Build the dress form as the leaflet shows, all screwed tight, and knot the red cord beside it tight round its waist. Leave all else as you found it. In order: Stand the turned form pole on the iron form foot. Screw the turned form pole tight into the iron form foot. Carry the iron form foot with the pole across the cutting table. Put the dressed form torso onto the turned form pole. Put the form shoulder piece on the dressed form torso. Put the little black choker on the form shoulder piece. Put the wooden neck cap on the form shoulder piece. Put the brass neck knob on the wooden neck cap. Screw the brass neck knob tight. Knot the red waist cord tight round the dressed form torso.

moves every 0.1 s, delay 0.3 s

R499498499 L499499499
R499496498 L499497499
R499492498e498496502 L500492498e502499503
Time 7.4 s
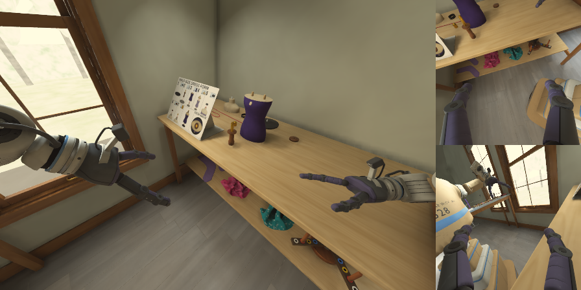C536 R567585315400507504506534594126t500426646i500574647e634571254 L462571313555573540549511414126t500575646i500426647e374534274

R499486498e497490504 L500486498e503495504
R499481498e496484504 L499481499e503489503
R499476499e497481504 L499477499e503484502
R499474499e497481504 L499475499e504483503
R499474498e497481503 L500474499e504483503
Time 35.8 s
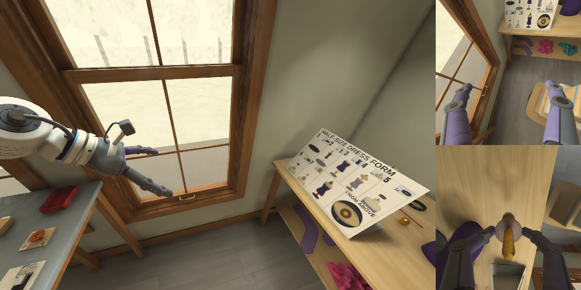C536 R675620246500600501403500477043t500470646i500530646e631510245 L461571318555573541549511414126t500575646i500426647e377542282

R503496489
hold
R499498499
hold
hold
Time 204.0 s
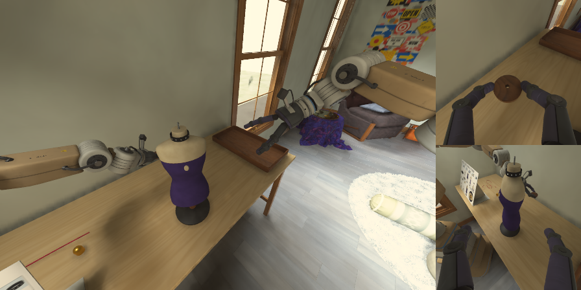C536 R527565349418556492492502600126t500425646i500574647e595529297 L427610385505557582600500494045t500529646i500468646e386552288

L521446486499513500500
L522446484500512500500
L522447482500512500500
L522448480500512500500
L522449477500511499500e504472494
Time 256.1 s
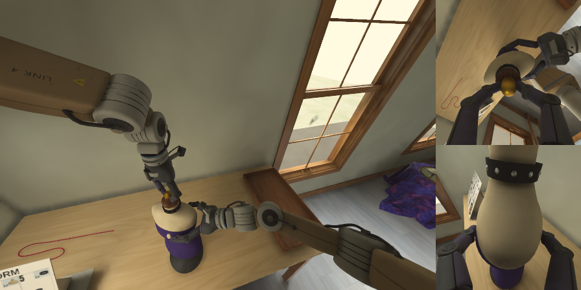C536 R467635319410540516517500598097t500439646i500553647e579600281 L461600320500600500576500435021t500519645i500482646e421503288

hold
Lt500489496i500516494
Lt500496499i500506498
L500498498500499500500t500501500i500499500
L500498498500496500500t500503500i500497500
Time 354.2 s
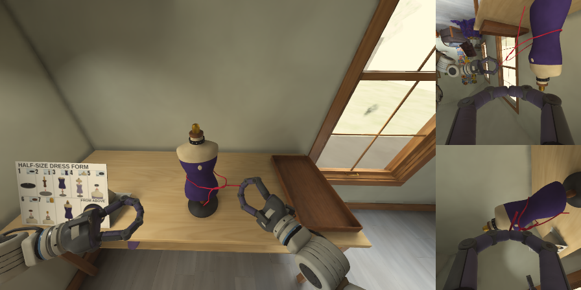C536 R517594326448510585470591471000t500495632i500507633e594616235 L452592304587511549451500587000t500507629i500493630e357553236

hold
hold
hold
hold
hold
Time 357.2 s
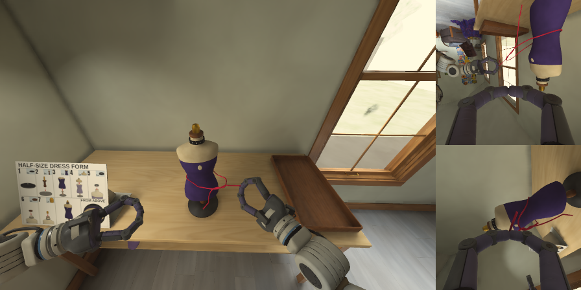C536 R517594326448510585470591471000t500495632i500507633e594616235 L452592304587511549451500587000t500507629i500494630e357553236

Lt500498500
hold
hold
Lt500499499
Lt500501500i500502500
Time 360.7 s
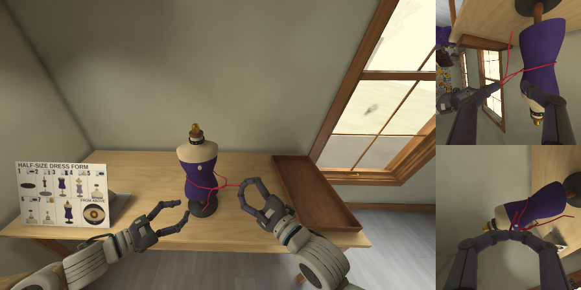C536 R517594326448510585470591471000t500495632i500507633e593616235 L470617318571521567431501572032t500528646i500479647e370584251

L509509507500498501500t500497501
L508508507500498501500
L508508507500498501500
L508508507
L508508507
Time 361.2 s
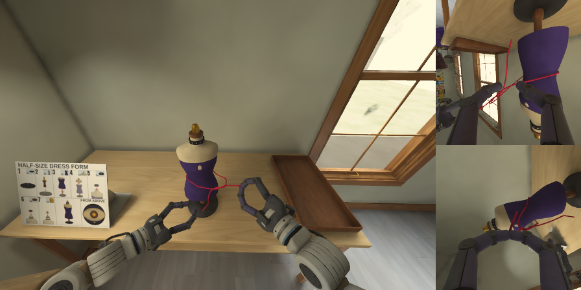C536 R517594326448510585470591471000t500495632i500507633e593616235 L475623323567523570427501569024t500521646i500481646e377591255

L508508507
L507507506
L506506505
L505504503
L503502501
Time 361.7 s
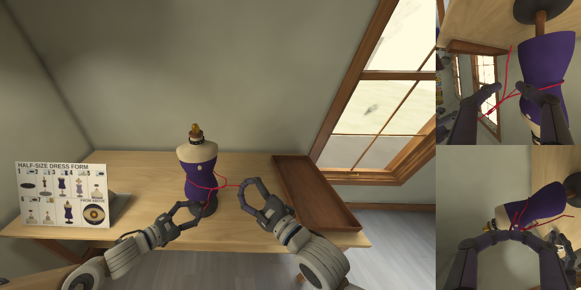C536 R517594326448510585470591471000t500495632i500507633e593616234 L479628328566523571426500568024t500521646i500480646e382596257

hold
hold
L504500503t500497500i500502500
L508501506t500495500i500505500
L510502507t500495500
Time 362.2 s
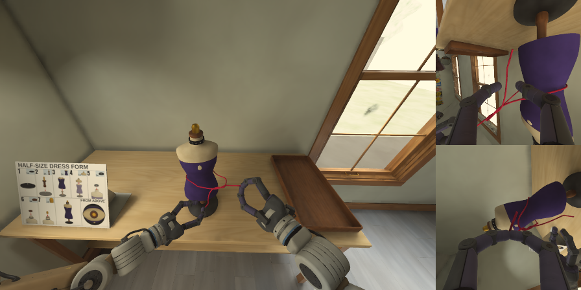C536 R517594326448510585470591471000t500495632i500507633e593616234 L481630329566524571426500568024t500521646i500480646e385598259

L510501507t500496499i500505499
L509501507t500490496i500515494
L509501507t500499500i500501500
L509502507
L509502506
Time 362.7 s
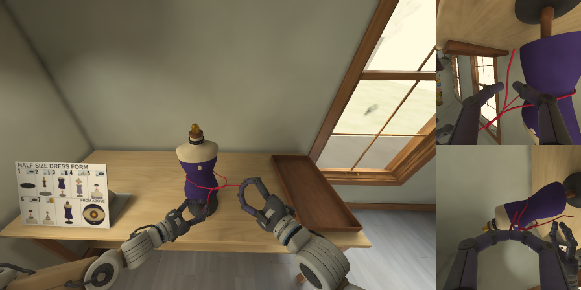C536 R517594326448510585470591471000t500495632i500507633e593616234 L485632333566523571427500568013t500515646i500486646e389599261

L506500503
Lt500501500
hold
hold
hold
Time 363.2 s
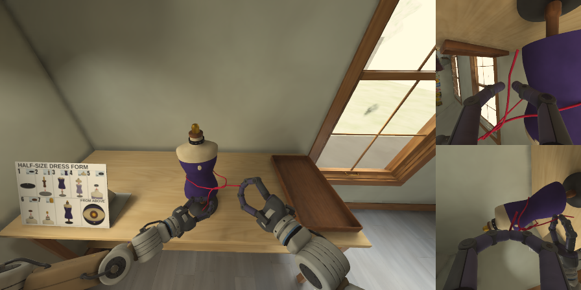C536 R517594325448510585469591471000t500495632i500507633e593616234 L489633336566524571427500568012t500514646i500486646e393601264

L500499499
L499499499
L499500499
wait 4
Lt500495500i500504500
hold
Li500504500
Lt500495500i500505500
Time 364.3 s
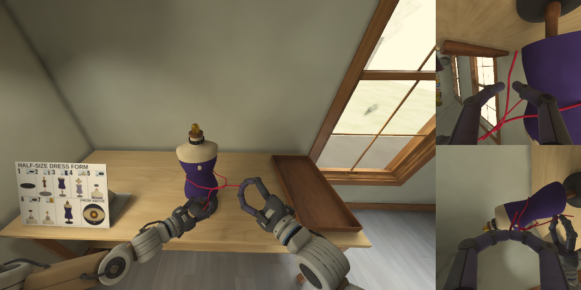C536 R517594325448510585470591471000t500495632i500507633e593616234 L489633336566524571426500568012t500515646i500486646e393601264

Lt500496500
Lt500495500i500505500
Lt500494500i500506500
hold
Lt500497499i500504499
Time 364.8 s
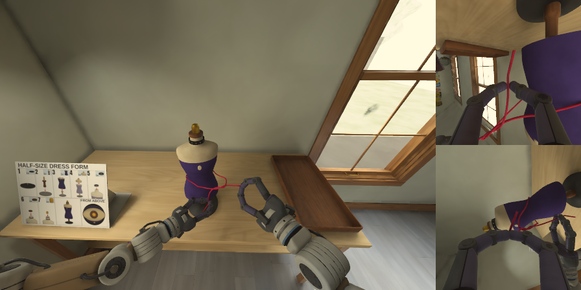C536 R517594325448510585470591471000t500495632i500507633e593616234 L489633336566524571426500568002t500509646i500491647e393601264

Lt500484492i500523489
Lt500472483i500538475
Lt500465476i500547462
hold
Li500546463
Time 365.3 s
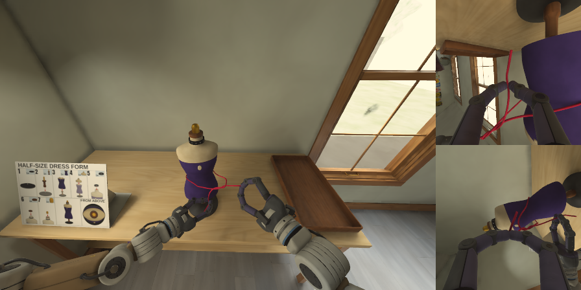C536 R517594325448510585470591471000t500495632i500507633e593616234 L489633336566524571426500568000t500507647i500491648e393601264

Li500546464
hold
Re505498507
Re515494519
R500498499e521489528
Re520486532
R500499499e517485532
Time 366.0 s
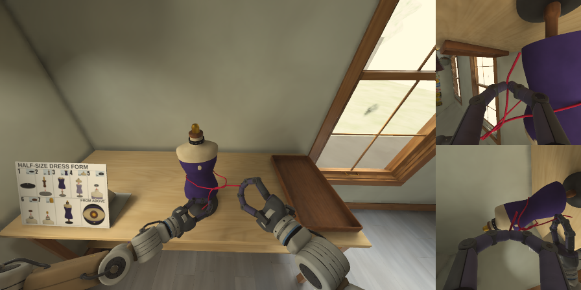C536 R517594325448510585470591471000t500495632i500507633e594616235 L489633336566524571426500568000t500506647i500492647e393601264

Re514485532
R500499499e511484532 L500498499
Re509483532
Re506482532
Re503481532
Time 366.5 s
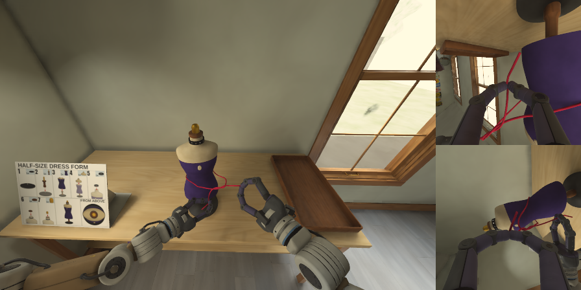C536 R517594325448509585469591471000t500495632i500507633e603609251 L489633336566524571426500568000t500506647i500492647e393601264

Re500481531
Re497482529
R500500499499500499500 L498498498501500503500
R501502501500501497500 L496496497503501505500
R502504502500502494500 L494493496506502509500
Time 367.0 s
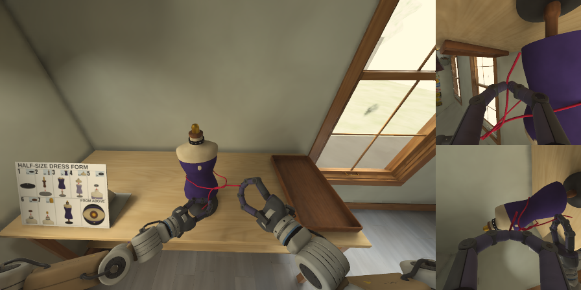C536 R517594325448509585469591472000t500495632i500507633e606599268 L489633336566524571426500568000t500506647i500492647e393601264

R503507503500502492500 L492490495508502513500
R503509505501502491500e499503498 L490489494509503516500
R504510507501502491500e498503498 L488489494510503517500
R504510507500502491500 L487489494510503518500e488487505
R504510507499502491500 L488489494508503519500
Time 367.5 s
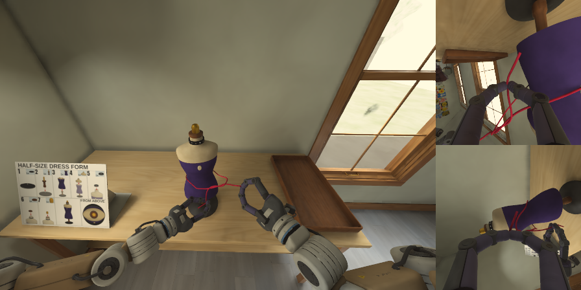C536 R518597327451513586476593472000t500495632i500507633e605597272 L486631335564527572429485569000t500506647i500492647e390599264

R504510508499501492500 L487489494507502520500
R504509509498501492500 L486489494506501521500
R505509508498501492500 L486490493504500521500
R504508508498501493500 L486491493502499521500
R504509508497501493500 L486490493502499521500
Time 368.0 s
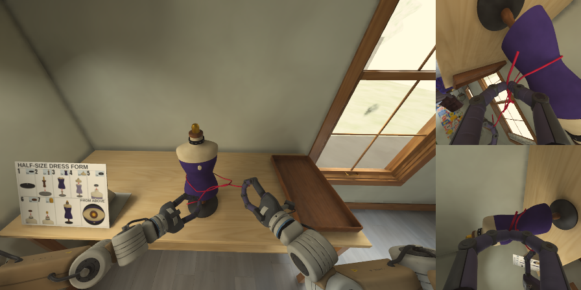C536 R520603332457521588491596473000t500495632i500507633e604597272 L479626332556537574445450567000t500506647i500492647e384592266

R504508508497500494500 L485490494502498521500
R504508508498500494500 L485492494501498520500e504493512
R504507507497500494500 L488492494501498518500e506480524
R503507507497501495500 L486494495501497516500e507463535
R503506508497501496500 L483496497501495514500e506463530
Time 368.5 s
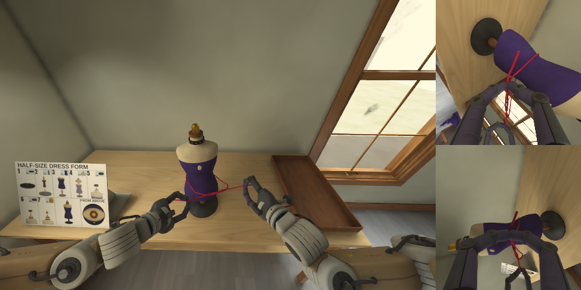C536 R523609337461530587504595468000t500495632i500507633e606593276 L470621329537552577469429563000t500506646i500492647e383588268

R503505509496502497500 L481498499501494512500e505478517
R503505509496502497500 L481499498500494510500e503491508
R503505508496502497500 L481500499500494509500e501497503
R504506508496502497500 L480499500501494508500
R503505508497502498500 L482499501501495508500
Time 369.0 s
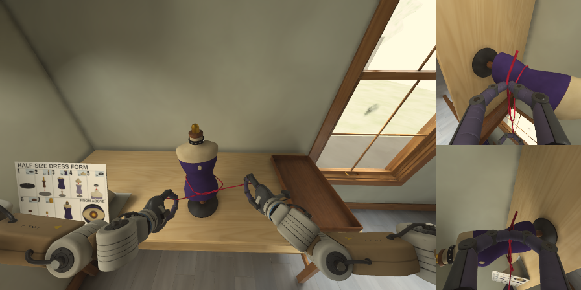C536 R525614343466539586511592463000t500495632i500507633e607588279 L460618328516559579486422561000t500506646i500492647e385573282

R503505507497502498500 L484499501501496507500
R502503505497502498500e499498503 L487499500501496505500
R502502502 L491499499501497503500
R501501500 L496499499500499502500
hold
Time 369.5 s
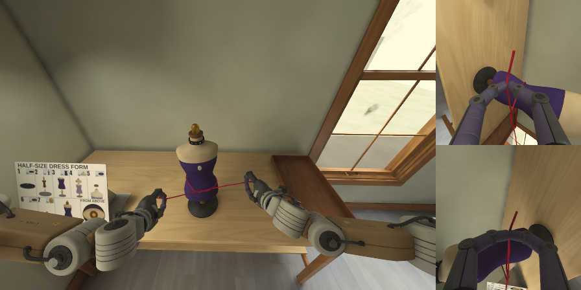C536 R527618349472545585514589457000t500495632i500507633e607586281 L450619329499559581493419559000t500506646i500492647e384570283

hold
hold
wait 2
R499499499 L501499497
hold
hold
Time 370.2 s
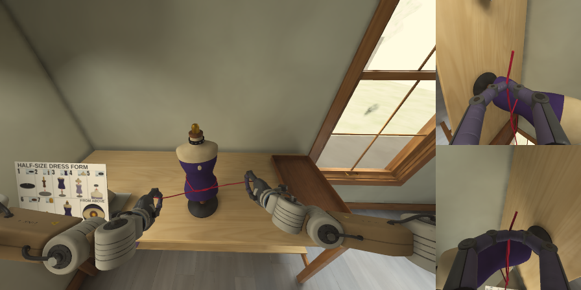C536 R527618350473547584514588455000t500495632i500507633e607585282 L447618330496559581494419558000t500506646i500492647e384570283

R500499498
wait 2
Le498510493
Le495519486
Le496523483
Le497524483
L500499499501500500500e500524483
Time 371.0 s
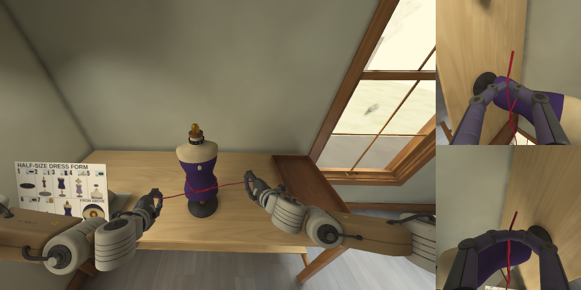C536 R527618350473547584514588455000t500495632i500507633e607585282 L447618329496559581494419558000t500506646i500492647e384572282

Le502524483
Lt500471479e504523483
Le506523484
Le508523484
Lt500481488i500533478e511524484
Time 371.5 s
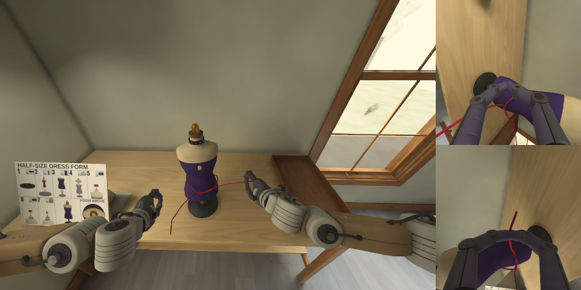C536 R527618350473547584514588455000t500495632i500507633e607585282 L447619329496559581494419558000t500502645i500494647e383585272

Li500533479e514523484
R500498498 L499498499t500480488i500534478e513519486
R500496499500500499500 L497497500t500480488i500532479e505509492
R499492499501501498500 L496496500501500499500t500486491i500525485e497501496
R497487499502501498500 L493496500501500497500t500491494i500518490e491496495
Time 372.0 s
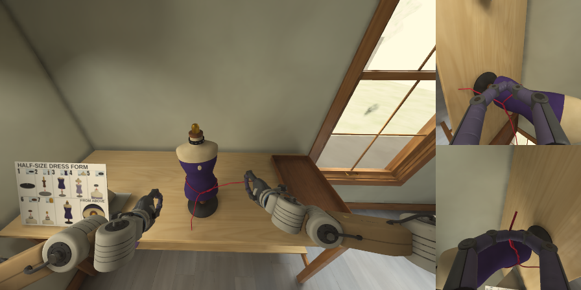C536 R527618350473547584514588455000t500495632i500507633e607585282 L447619329496559581494419558000t500503645i500494647e388598263

R497484499503501497500 L491495500501500496500t500495496i500511494
R497482499503501496500 L489494500501500496500t500500499i500504498
R496481499503501496500 L489494501501500495500t500500499i500503498
R496480500503501495500 L489495501502501495500
R497480501504501495500 L489494502502501496500
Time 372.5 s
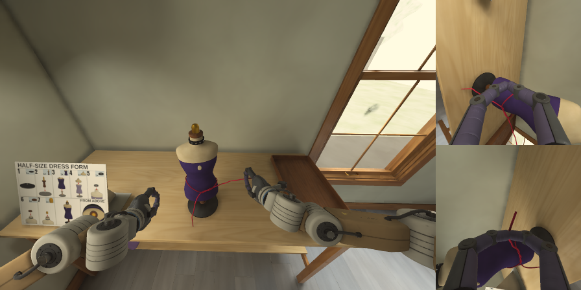C536 R526614350476546586517589457000t500495632i500507633e606583284 L444617330498558581491419558000t500505645i500494647e386599258

R497481502504501496500 L488494502502500496500e485485494
R497481502503501497500 L489494502502500496500e489491493
R496481502504500497500 L493493503502501496500e509519478
R496481502504500497500 L489494503502500496500e524538459
R496481503504500497500 L483495502502499497500e514522466
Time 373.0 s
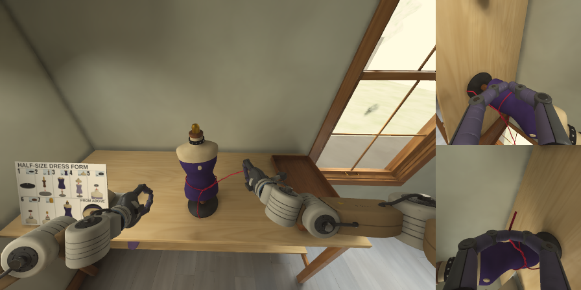C536 R525603351481542589524590463000t500495632i500507633e602578290 L438615331503556583484418555000t500507645i500494646e378593254

R496483503504500498500 L484493502503499498500e498502484
R496484504504500498500 L488493503503499498500e494496492
R497487503503500498500 L492495502502499498500e495497494
R498489501502500499500 L495495501e498498497
R500492500 L498497499501500499500e499499499
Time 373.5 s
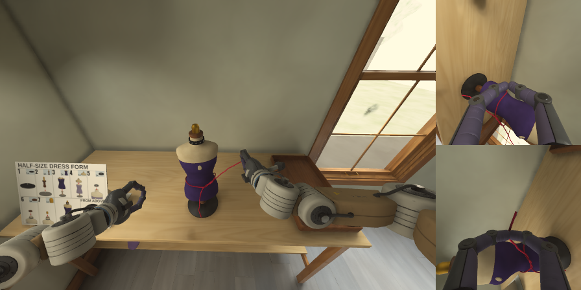C536 R522593354483536592529591469000t500495632i500507633e599574294 L431613333507552585479417552000t500507645i500494646e381601240

R501496499
hold
hold
hold
hold
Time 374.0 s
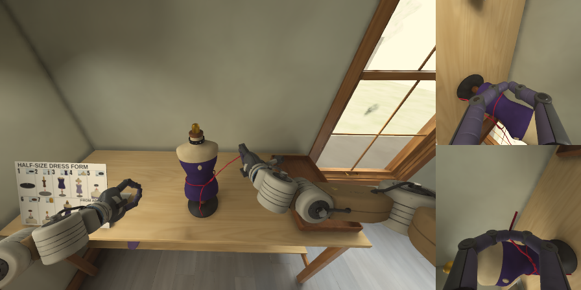C536 R521589355484534593530591472000t500495632i500507633e597574294 L428611334508550586476417550000t500507645i500494646e379599238

L501498499
R502499499
hold
hold
hold
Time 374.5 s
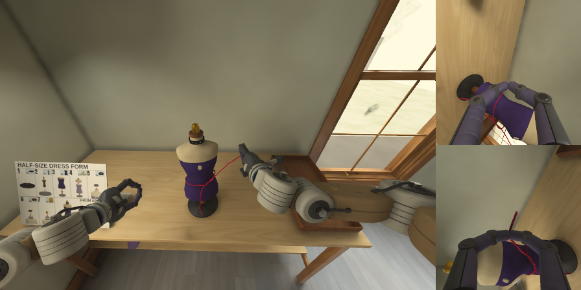C536 R521589355484534593530591472000t500495632i500507633e597573294 L428611334508550586476417550000t500507645i500494646e379599238

hold
hold
hold
Lt500503501i500497501
Lt500521506i500478506
Lt500543508i500460507
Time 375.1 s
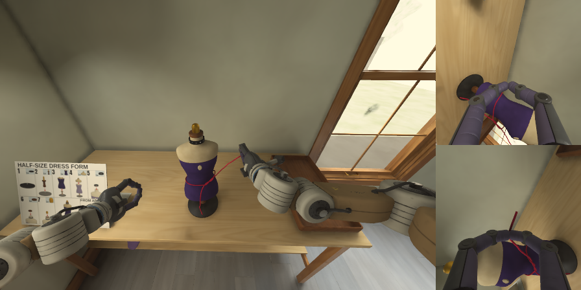C536 R521589355484534593530591472000t500495632i500507633e598573294 L428611334508550586476417550000t500507645i500494646e379599238

Lt500560501i500440501
Lt500545497i500454497
Lt500530493i500466493
hold
hold
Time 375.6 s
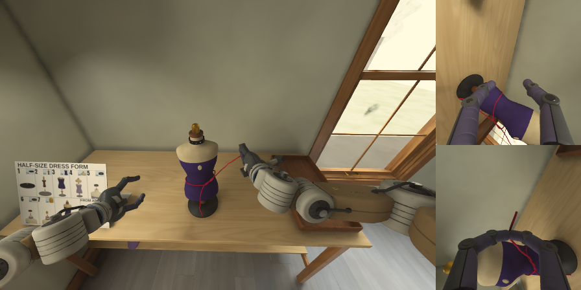C536 R521589355484534593530591472000t500495632i500507633e597573294 L428611334508550586476417550071t500546653i500459654e379599238

hold
L502500499499499496500t500498499i500502499
L503502499499497491500t500487500i500512500
L505506499498494484500
L506508498497492477500t500488500i500510499
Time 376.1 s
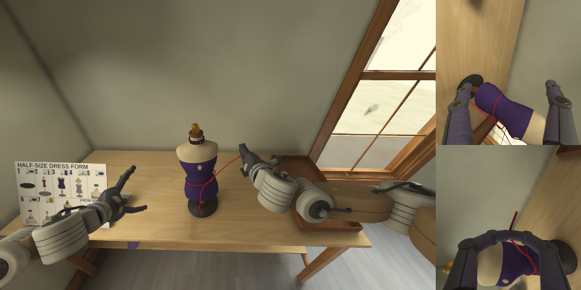C536 R521589355484534593530591472000t500495632i500507633e597573294 L428611334508550586476417550126t500576646i500425647e379599238

L507510499496490472500t500492500i500509499
L508511499495489471500t500494500i500510499
L508513499495489469500t500495500i500511500
L508513499495489469500t500495500i500511500
R501499498 L508512500494489469500t500494500i500512497
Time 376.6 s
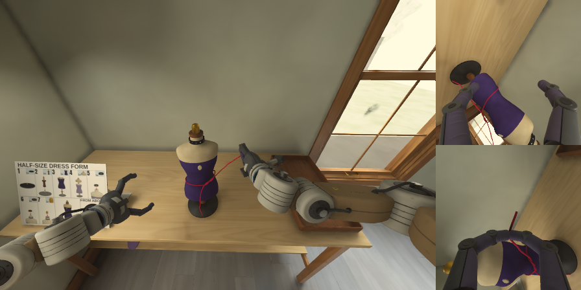C536 R521589355484534593530591472000t500495632i500507633e597573294 L431615334515550585444434549104t500560646i500440647e381601234

L508512500493490470500t500493499i500512493
L509513500492490469500t500492500i500513488e512508494
L509512499491490470500t500492498i500512486
L509511498491490471500t500492495i500511490
L509511498490491470500t500492492i500510495
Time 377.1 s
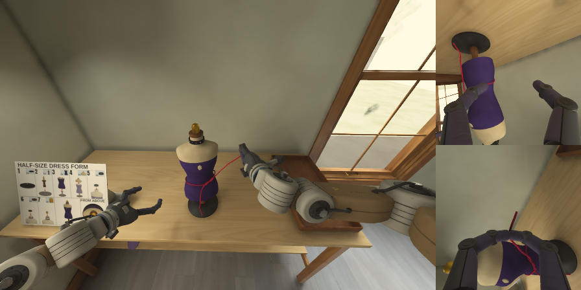C536 R521589355484534593530591472000t500495632i500507633e598573294 L435623335526548584409485538077t500551646i500458644e386605229

L508511499489491469500t500491489i500510498
L508510499488492471500t500489489i500512500
L509511498487492471500t500490492i500505500
L509511498486492470500t500492496i500505500
L508510499486493471500t500494499i500503500
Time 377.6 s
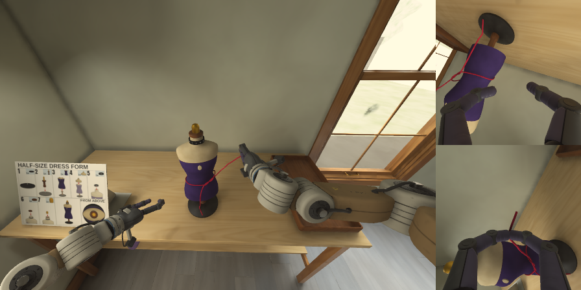C536 R521589355484534593530591472000t500495632i500507633e598573294 L440630335538544581412544517047t500538638i500474631e391609226

L508510499485493471500t500495500
L509510499484493472500t500493500i500502500
L510510499483493472500t500494500
L510510499482494473500t500495499
L512510500481494472500t500496499
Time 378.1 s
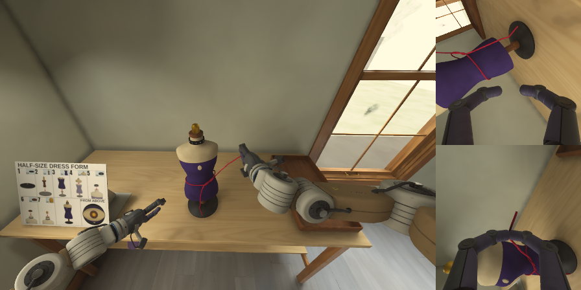C536 R521589355484534593530591472000t500495632i500507633e598573294 L445637334550540577449585489026t500526631i500483631e395611226

L513509501481494473500t500500499i500502499
L513510500481494474500t500498498i500507497
L514510501480493475500t500499500i500503499
L514510501479493475500t500496499i500505498
L514510501479494475500t500499501i500496501
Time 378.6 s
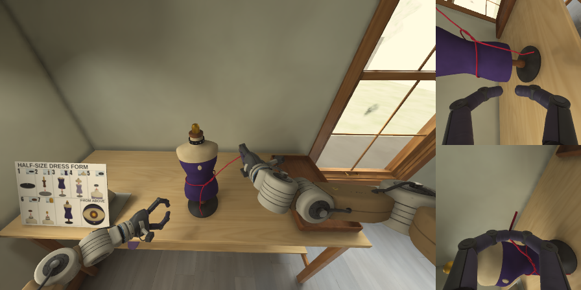C536 R521589355484534593530591472000t500495632i500507633e597573294 L451643335562535571501589454018t500518630i500484631e401614230

L514510500479495475500i500496502
L514509501480495478500i500496502
L513508502482496481500
L513507504484497483500
L513506505487498486500
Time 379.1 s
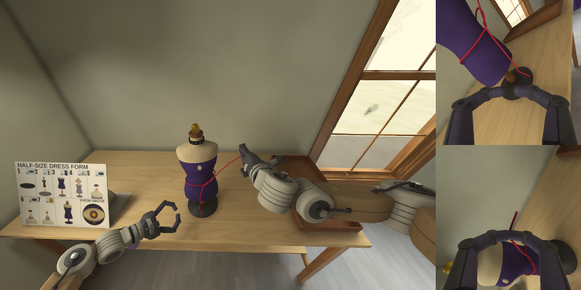C536 R521589355484534593530591472000t500495632i500507633e597573294 L459649335570529565545553428014t500516629i500486630e409617236

L513506506489498489500
L513505506491498491500
L511504506493498494500
L509504505494498495500
L507502503496499496500
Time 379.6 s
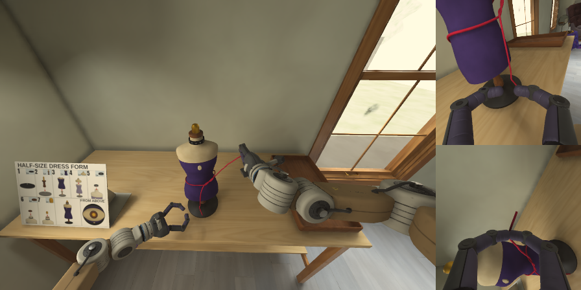C536 R521589355484534593530591472000t500495632i500507633e597573294 L466654338575525562560515421016t500517630i500485631e415617243

L505501501497499497500
hold
hold
hold
hold
